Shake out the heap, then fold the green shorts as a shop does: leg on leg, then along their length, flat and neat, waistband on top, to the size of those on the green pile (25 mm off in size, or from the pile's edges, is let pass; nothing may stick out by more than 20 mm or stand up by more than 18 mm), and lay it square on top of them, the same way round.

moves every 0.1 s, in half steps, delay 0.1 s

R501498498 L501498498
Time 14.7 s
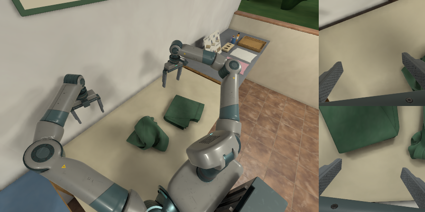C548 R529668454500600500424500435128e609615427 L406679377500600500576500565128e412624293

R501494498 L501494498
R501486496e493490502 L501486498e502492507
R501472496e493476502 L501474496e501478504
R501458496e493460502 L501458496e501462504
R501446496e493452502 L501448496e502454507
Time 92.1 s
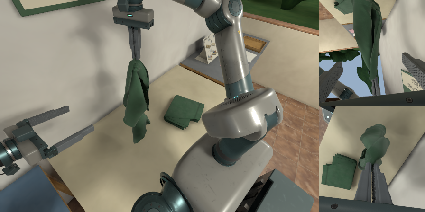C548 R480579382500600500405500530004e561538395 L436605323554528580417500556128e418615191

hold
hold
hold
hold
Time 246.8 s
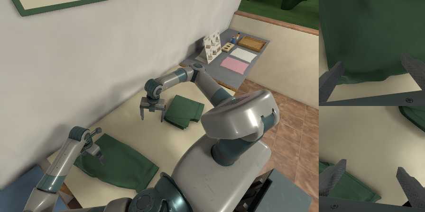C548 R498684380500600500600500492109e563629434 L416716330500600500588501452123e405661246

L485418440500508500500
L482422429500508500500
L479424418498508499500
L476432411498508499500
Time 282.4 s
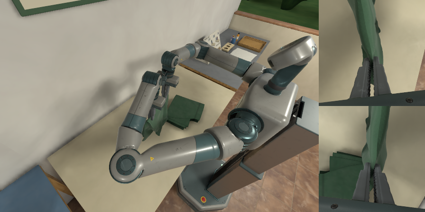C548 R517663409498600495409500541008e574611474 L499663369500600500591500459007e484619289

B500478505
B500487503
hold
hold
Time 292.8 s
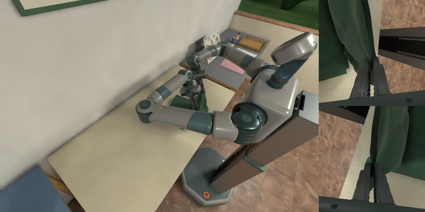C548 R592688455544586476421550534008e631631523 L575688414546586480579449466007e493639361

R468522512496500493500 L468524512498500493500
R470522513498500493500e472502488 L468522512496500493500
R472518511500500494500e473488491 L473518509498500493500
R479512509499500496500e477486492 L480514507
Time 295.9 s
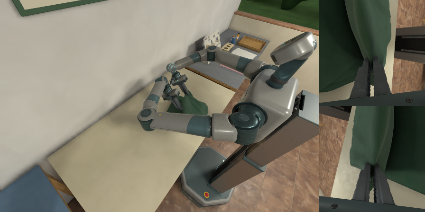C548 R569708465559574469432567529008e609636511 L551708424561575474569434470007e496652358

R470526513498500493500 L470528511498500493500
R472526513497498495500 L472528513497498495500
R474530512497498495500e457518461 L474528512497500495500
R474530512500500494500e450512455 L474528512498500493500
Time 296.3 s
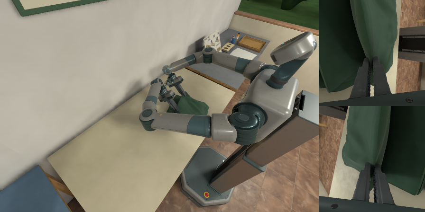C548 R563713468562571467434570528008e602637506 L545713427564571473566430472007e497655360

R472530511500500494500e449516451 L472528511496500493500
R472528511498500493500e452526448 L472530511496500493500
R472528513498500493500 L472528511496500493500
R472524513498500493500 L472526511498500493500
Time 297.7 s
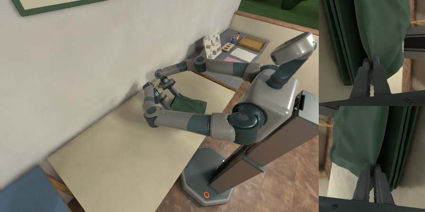C548 R553723472568564465441576526008e586646487 L535722431571564470559423475007e503660369

R491500504 L491500504
R489502503500498500500 L487500503
R487500503 L486500505499502502500
R489500503 L486502505
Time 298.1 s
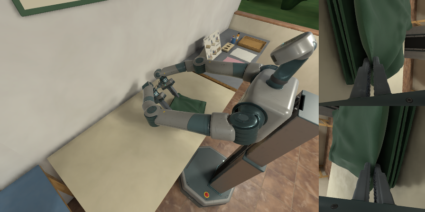C548 R551723473568564465441577526008e584647484 L534723432571564470559423475007e503660370

R491500504e465512445 L488502505
R493502504e468510450 L491500504
Re477508463
R500500500
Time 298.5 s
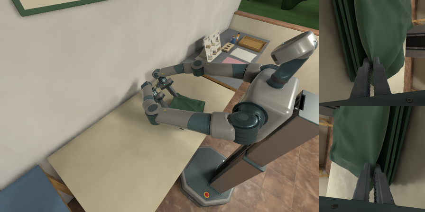C548 R549723474569564465441577525008e580648477 L531723433570565469559424474007e504659373

hold
hold
hold
L501500498
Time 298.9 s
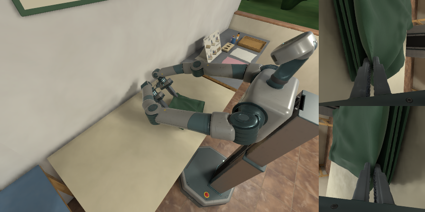C548 R549723474569564466441577525008e579648476 L531723433570565469559424474007e504659373

R505496497
hold
hold
L502498499
R505496497
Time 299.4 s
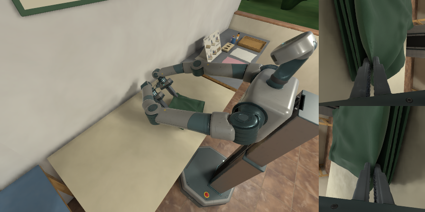C548 R549723474569564466441577525008e579647477 L531723433570565470559424474007e504659373

hold
hold
hold
R505498497500500500508 L502498499500500500509
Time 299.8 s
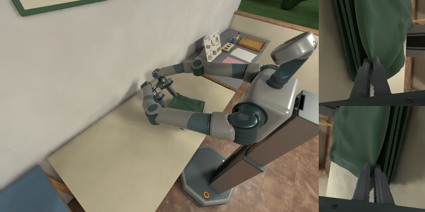C548 R549723474569564466441577525008e580647478 L531723433570565470559424474007e504659373

hold
R505500497500500500510 L502500499500500500508
hold
hold
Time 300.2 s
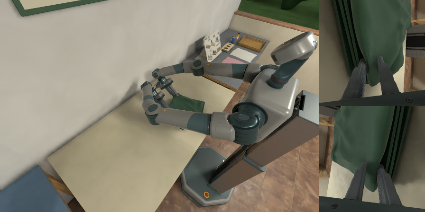C548 R549722474569564466441577525023e579647477 L531723432570565470559424474024e504659373

hold
L502498501
R502500501501500502500 L499496502
R497498503501500504500 L495494503501500502500
R490494506502502507500 L488490505503498505500
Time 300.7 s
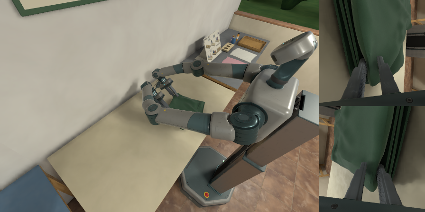C548 R549723474569564466441577525023e579647476 L531723433570564469559424474024e504659373

R485490508504502509500 L481486507502498507500
R483484508504500509500 L480484507504500509500
R486482507504500509500 L481482507504500509500
R488480505504500509500 L484480506506500510500
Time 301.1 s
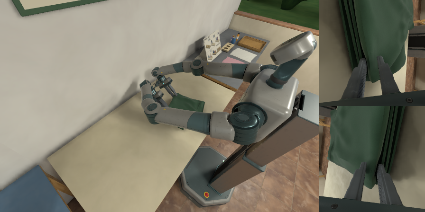C548 R545722475566567466438574527024e579645477 L528722434568567471562426474024e503657373

R490478506505500512500 L486478507506500510500
R493478504505500512500 L490478506505500512500
R498480501504500509500 L495480503
R502484499502500507500 L498486499502500507500
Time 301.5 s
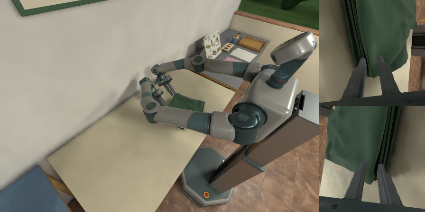C548 R542718476562572468434569529024e580640481 L525718435564572473566431471024e501654371

hold
hold
hold
hold
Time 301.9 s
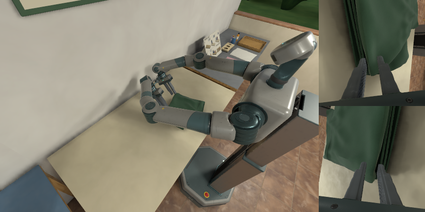C548 R542717477559574469432567529024e582637485 L524717435561574474568433471024e500652370

hold
hold
R506498500 L504498501
hold
L504498501
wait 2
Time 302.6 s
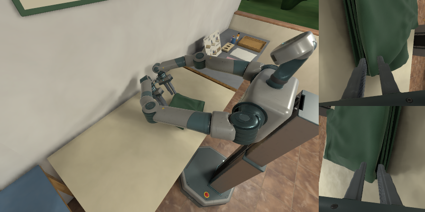C548 R542717477559574469432567529024e582637485 L524717436561574474568433471024e501652371

R505494497 L502496499
R507480498502500507500 L506482500502500507500
R509462496507500514500 L511462499507500514500
R511440497510500523500 L513440497510500523500
R514426493511500528500 L515426492511500528500e470444465
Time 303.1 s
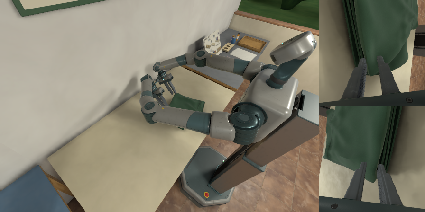C548 R543714477557577470429564530024e585633490 L525714436559577475571436470024e499651369

R517418490513502530500 L514420485513500528500e469438461
R520418489511502528500 L514420479512500526500
R522420489510502525500 L512422472510500523500
R521424491508500523500e556430538 L509424465508500523500
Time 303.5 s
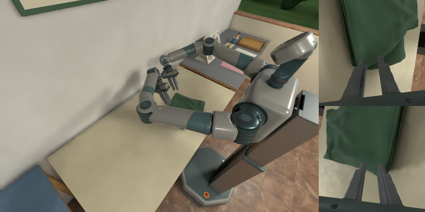C548 R545701475542588477420548535024e597616504 L527701434544588481581452465024e493640361

R519434491507500519500e547440527 L507436465507500519500
R517450492505500514500e535456518 L506450469507500514500
R512470495502500509500 L505472481
hold
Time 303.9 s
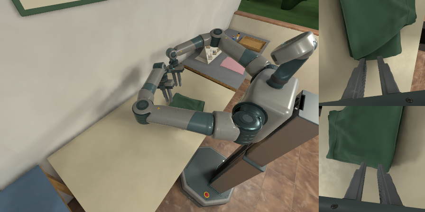C548 R548689474531593482414536537024e607604510 L529689428532594486586465463024e490632354

L501496498
hold
hold
hold
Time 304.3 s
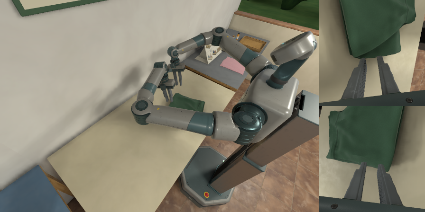C548 R549688474529594482414534537024e608602510 L528688427532594486586466463024e490631353

hold
hold
R501498498
hold
hold
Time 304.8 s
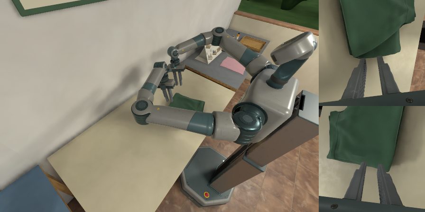C548 R549688474529594482414534537024e608603510 L528688427532594486586466463024e490631353

hold
L510504494508498500504
L517512490516496500511
L523524483527494501500
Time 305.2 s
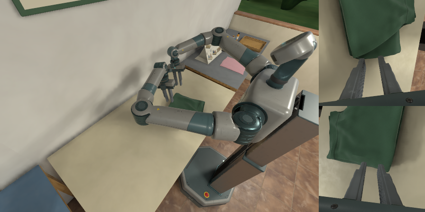C548 R549688474529594482414534537024e608603510 L529688427532594489587466463035e490631352

L526528480532492502506
L529530477537490502500
L530530479539490500507
L533530478539490500500
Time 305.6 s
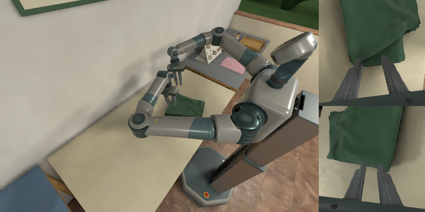C548 R549688473529594482414534537024e608603510 L534694423530595509589476461048e488637339

R502500501 L532528480539490500506
L531526477539490500500
L531526477539490500507
L531528477539490502500
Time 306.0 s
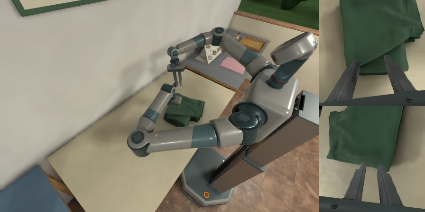C548 R549688474529594482414534537024e608603510 L539699420528590534591486462061e490645320

L533526478539490502506
L531524477537490500500
L530522479537492500503
L526520482533492501500
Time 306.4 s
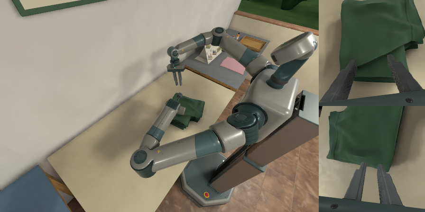C548 R549688473529594482414534537024e608603510 L544704416525580555594495466070e495653302

L521514485525494500500
L515508490515496500500
L507502496
L504500499502500501500
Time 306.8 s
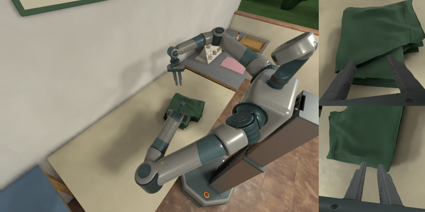C548 R549688473529594482414534537024e608603510 L547707413522571567595500469070e501658290

hold
hold
L504504507493496502495
L502510517489492503485e487512548
L501516527482488506500
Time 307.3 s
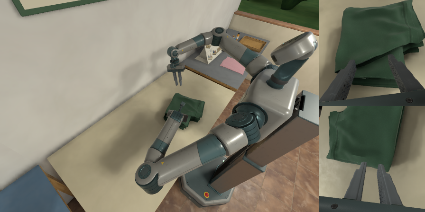C548 R549688473529594482414534537024e608603510 L547707413522571567595500469068e501658290

L498520532478484506490
L499522535474482505500
L499522535473482507495
L500518529478486506500
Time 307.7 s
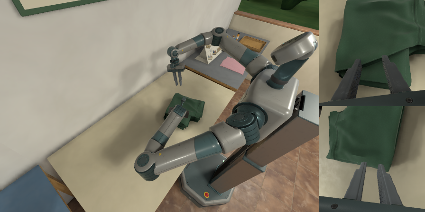C548 R548688474529594482414534537024e608603510 L546711419514580559597499478045e498662304

L500512523482488506500
L501506513
hold
hold
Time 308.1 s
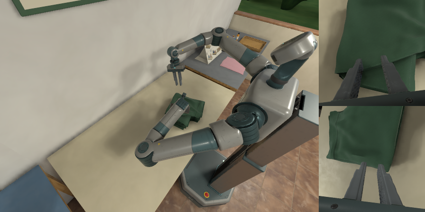C548 R549688474529594482414534537024e608603510 L546714423508586550599500485040e497665318

hold
L502500499
L502504499
L502508499
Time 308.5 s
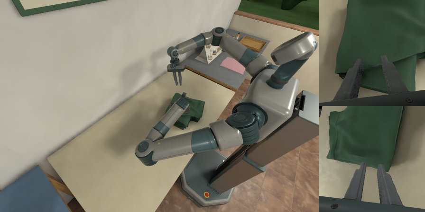C548 R549688474529594482414534537024e608603510 L546714423507587550599500486040e497665319

L502510501
L502510501
L502510499
L502510499
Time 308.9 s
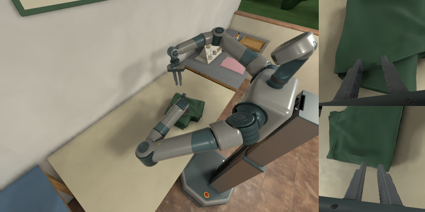C548 R549688474529594482414534537024e608603510 L546716423507587549599500486040e498666318

L502510499
L502510501
L502510501
L502508501
